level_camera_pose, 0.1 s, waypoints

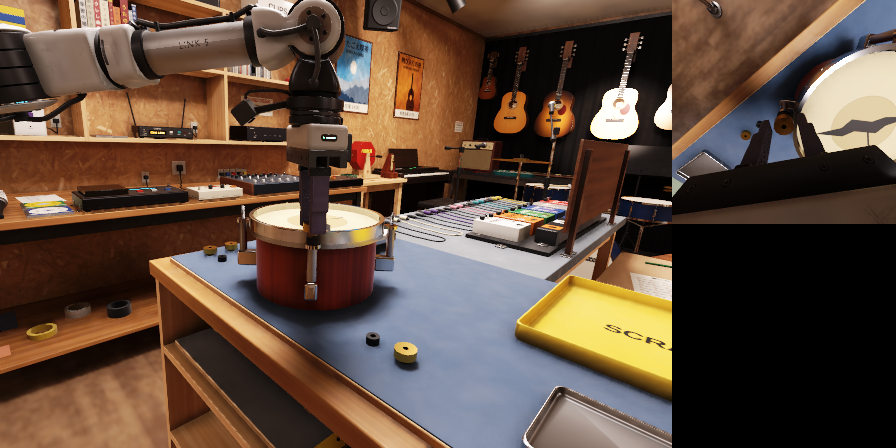R -26 110 460, 1 100 0, -34 1 94, 36. Base. Camera 263, 1 24 97, 100 -5 0
R494527365501600500466501594036 B500500500

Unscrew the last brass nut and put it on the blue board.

R494528365500600500515500599036
